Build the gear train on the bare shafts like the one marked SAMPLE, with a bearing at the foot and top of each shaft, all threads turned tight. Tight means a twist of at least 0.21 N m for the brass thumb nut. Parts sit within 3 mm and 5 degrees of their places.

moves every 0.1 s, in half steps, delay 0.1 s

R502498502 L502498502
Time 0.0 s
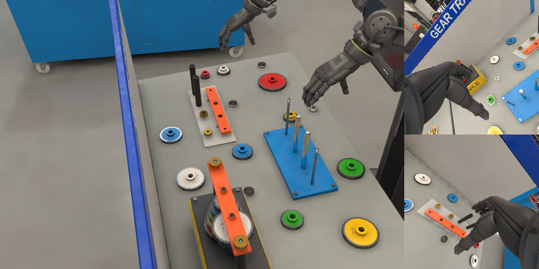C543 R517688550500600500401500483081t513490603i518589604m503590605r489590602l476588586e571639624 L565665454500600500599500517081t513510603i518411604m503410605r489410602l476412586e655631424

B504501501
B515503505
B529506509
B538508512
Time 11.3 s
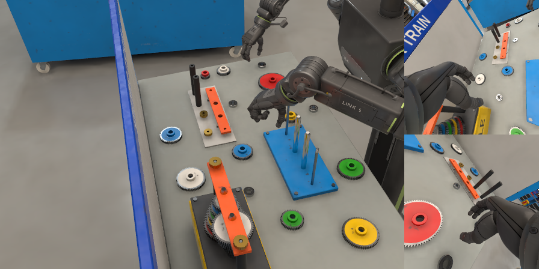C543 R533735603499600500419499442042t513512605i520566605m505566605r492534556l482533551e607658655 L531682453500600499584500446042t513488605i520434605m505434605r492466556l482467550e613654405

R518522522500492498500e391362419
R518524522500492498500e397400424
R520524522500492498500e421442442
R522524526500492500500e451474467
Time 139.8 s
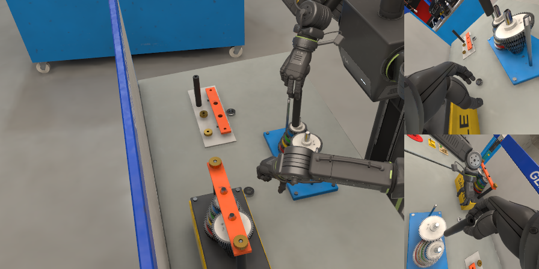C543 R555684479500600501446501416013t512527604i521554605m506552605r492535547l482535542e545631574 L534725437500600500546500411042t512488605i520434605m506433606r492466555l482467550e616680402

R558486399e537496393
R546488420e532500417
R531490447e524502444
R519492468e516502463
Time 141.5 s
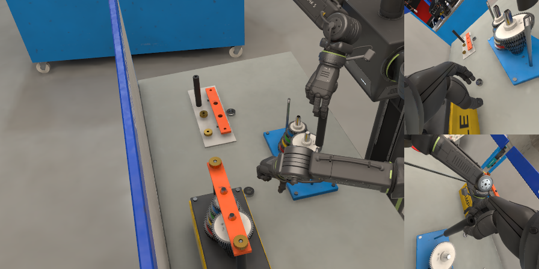C543 R566681458500600500446500416013t512527604i521554605m506552605r492535547l482535542e553630550 L534725437500600500546500411042t512488605i520434605m506433606r492466555l482467550e616680402

hold
hold
R500508502
R498518502
R498526502
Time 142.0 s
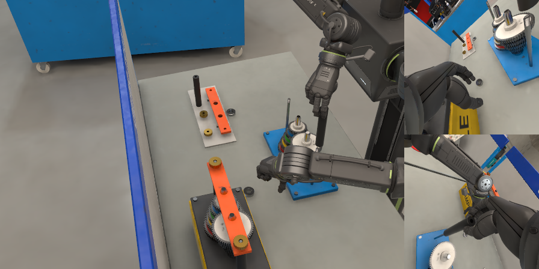C543 R566681458500600500446500416013t512527604i521553605m506552605r491536547l482535542e553630550 L535725438500600500546500411042t512488605i520434605m506433606r492466555l482467550e616680402

R500526502
R500524502
R502520502
R502514504
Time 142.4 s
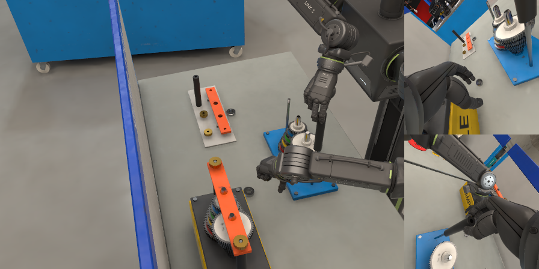C543 R565686458500600500446500416013t512527604i521553605m506552605r491536547l482535542e552631549 L534725438500600500546500411042t512488605i520434605m506433606r492466555l482467550e616680402

hold
hold
R502498502
hold
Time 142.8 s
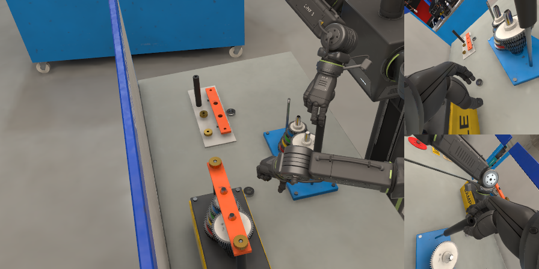C543 R565688458500600500446500416013t512527604i521553605m506552605r491536547l482535542e552632549 L534725438500600500546500411042t512488605i520434605m506433606r492466555l482467550e616680402

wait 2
R504518504e488518495
R503540506e477538492
R503560508e465562489
R503572506e465568487
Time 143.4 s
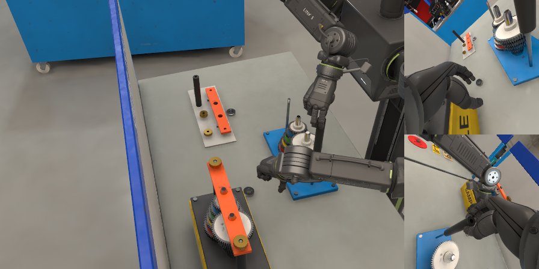C543 R565692458500600500446500416013t512527604i521553605m506552605r491536547l482535542e550634549 L535725438500600500546500411042t512488605i520434605m506433606r492466555l482467550e616680402

R503584506e466580483
R506594505e464596482
R504600504e468600483
R504600504e474602483
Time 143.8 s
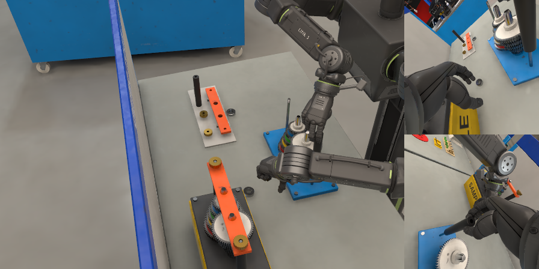C543 R565706459500600500446500416013t512527604i521553605m506551605r491536547l482535542e544647546 L534725438500600500546500411042t512488604i520434605m506433606r492466555l482467550e616680402

R504588504t503516495m499494498e479598488
R504570502e485586492
R502554504e490570495
R502538504e494552497
